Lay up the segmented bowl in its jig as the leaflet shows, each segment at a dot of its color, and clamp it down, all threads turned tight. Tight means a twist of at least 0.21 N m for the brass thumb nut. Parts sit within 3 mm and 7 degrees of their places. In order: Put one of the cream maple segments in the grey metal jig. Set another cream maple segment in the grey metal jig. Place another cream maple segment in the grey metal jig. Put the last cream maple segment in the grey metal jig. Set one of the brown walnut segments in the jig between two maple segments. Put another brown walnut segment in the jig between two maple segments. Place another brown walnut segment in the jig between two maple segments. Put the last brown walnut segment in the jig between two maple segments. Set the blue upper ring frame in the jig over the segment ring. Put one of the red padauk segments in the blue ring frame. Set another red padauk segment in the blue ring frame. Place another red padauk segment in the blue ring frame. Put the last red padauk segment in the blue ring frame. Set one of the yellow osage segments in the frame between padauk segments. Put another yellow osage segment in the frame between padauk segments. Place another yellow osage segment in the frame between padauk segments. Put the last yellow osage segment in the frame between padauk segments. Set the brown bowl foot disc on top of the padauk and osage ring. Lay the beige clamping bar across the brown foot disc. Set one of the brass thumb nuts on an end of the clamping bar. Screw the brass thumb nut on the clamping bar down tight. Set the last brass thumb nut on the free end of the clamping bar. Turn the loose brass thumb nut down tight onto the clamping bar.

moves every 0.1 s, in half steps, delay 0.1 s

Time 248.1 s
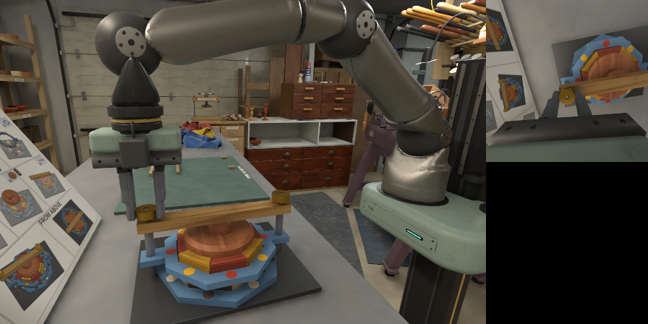C515 R465543337500600499598500519029e545470376

hold
R499500503502504499513
hold
R498500501500502500500
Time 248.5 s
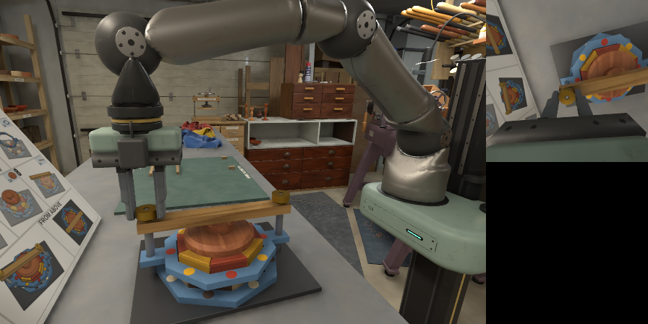C515 R465543337500600500599500516031e545470376

hold
hold
R500492500
R500480500
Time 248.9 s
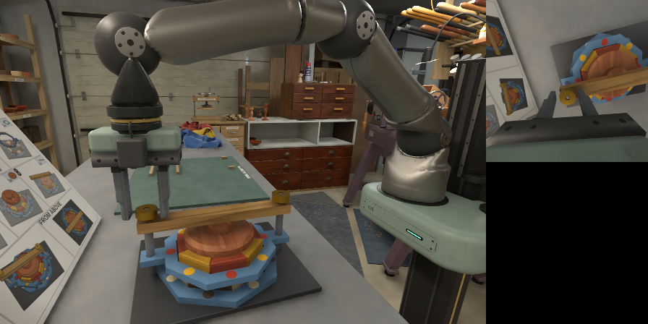C515 R464543338500600500599500515043e545470376

R500464500
R500450500
R502440499
R500436500
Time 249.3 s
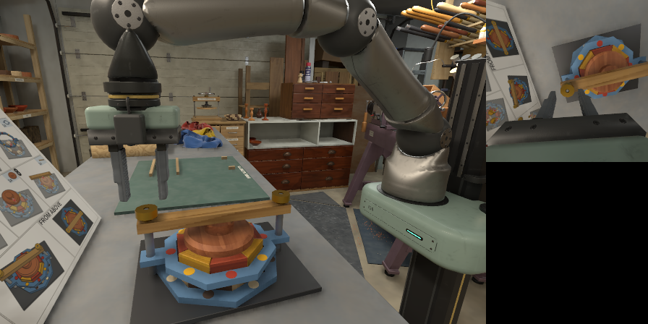C515 R464534338500600500599500515043e546469376

R500444500
R500456500
R500470500
R500480500
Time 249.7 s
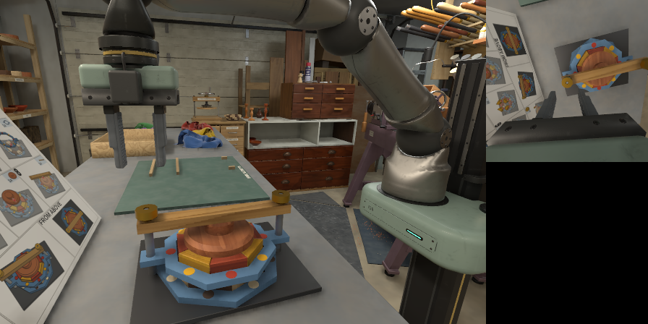C515 R464522338500600500599500515043e546468377

hold
R500498500
hold
hold
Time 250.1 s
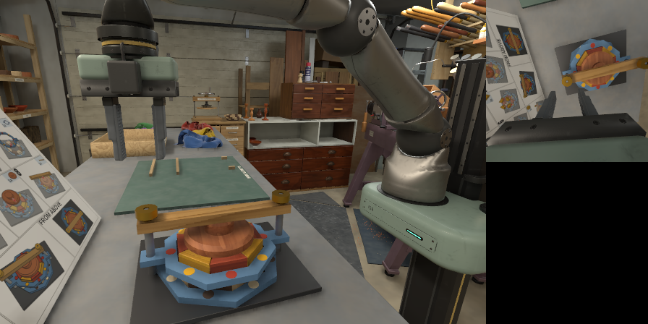C515 R464520338500600500599500515043e546469376

hold
hold
hold
hold
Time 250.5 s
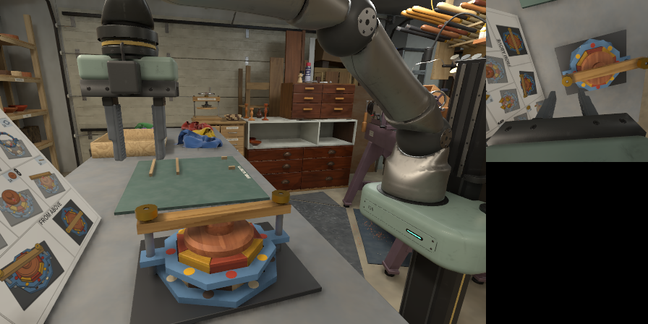C515 R464520338500600500599500515043e546469376

hold
hold
hold
hold
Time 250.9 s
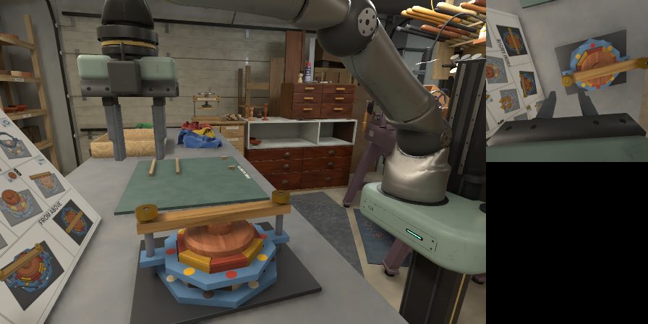C515 R464520338500600500599500515043e546469376

done
